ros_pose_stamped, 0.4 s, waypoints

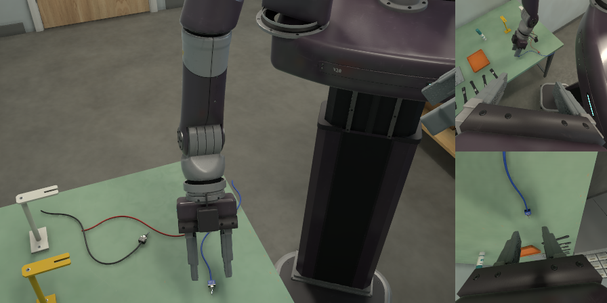R 416 -243 961, 51 21 -83, -37 93 0, 44. L 274 41 1248, 9 -68 -73, -97 10 -21, 94. Camera 864 -91 1638, -72 -20 -66, -26 97 0
right_pose: {position: {x: 0.4159, y: -0.2425, z: 0.9611}, orientation: {x: -0.181, y: 0.940, z: 0.055, w: 0.284}}
right_gripper: {position: 0.0443}
left_pose: {position: {x: 0.2743, y: 0.0414, z: 1.2478}, orientation: {x: 0.597, y: -0.714, z: 0.309, w: 0.197}}
left_gripper: {position: 0.0940}

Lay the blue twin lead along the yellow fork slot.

right_pose: {position: {x: 0.4210, y: -0.2436, z: 0.9509}, orientation: {x: -0.181, y: 0.923, z: 0.069, w: 0.333}}
left_pose: {position: {x: 0.2738, y: 0.0412, z: 1.2476}, orientation: {x: 0.597, y: -0.714, z: 0.309, w: 0.197}}
